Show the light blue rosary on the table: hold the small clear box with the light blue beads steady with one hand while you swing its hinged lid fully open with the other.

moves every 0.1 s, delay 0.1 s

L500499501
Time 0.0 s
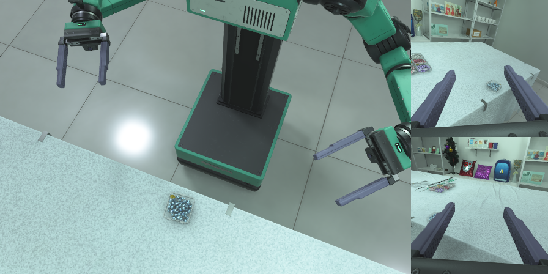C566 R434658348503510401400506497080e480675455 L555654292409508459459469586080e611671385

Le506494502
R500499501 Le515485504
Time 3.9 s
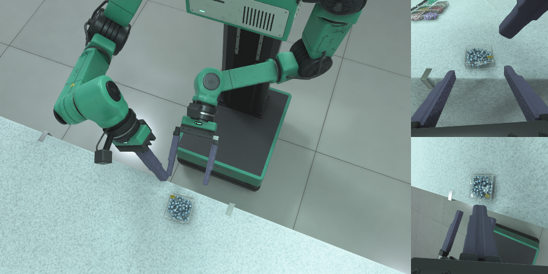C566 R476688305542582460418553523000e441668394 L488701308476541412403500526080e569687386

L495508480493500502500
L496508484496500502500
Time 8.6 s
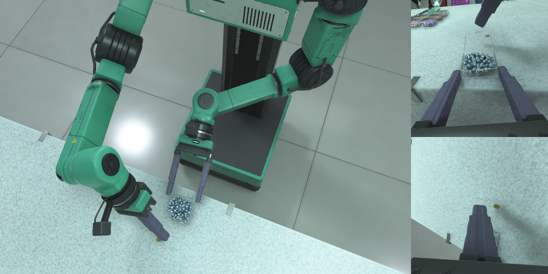C566 R476693274542581459418553522000e453655370 L485707298475531408404500526067e568686378

R482464505500500500540
R485476503500500500540 L502499501
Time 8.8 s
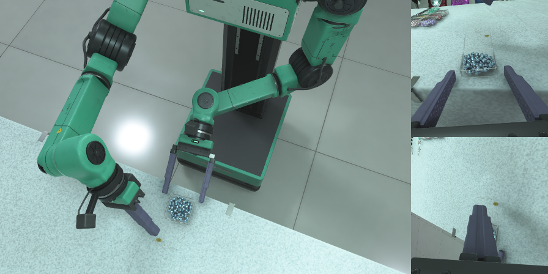C566 R472684275542581459418553522000e450652370 L485707298475531408404500526080e568686378

R491488502501500500540 L503495508502500499500
R498495501501499500540 L505490516505500498500
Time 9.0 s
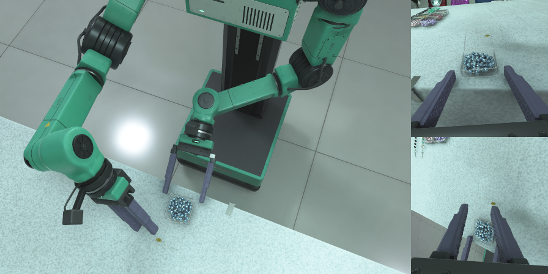C566 R468680276542581459418553523047e448649370 L486706299475532409404500527080e569687379

R501498501500499500533 L506483523508499498500
L507479526509499498500
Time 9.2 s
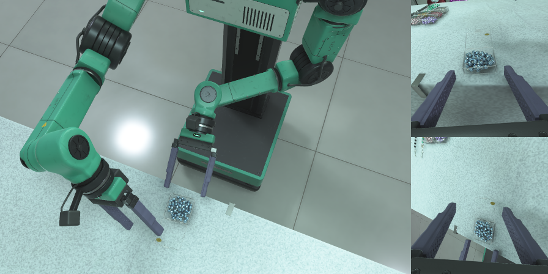C566 R468679275542581460418553522080e448649370 L487703304476538411404500526080e569687383

L506481524508500498500
L505485518506500498500
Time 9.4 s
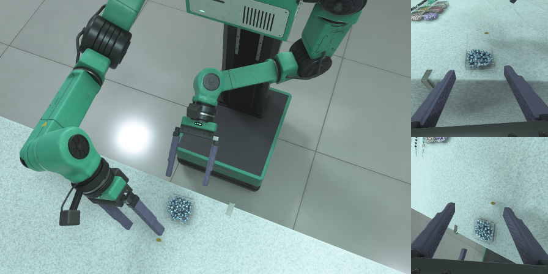C566 R468679276542581460418553522080e448649370 L488700308476543413404500526080e569686386

L503491510504499499500
hold
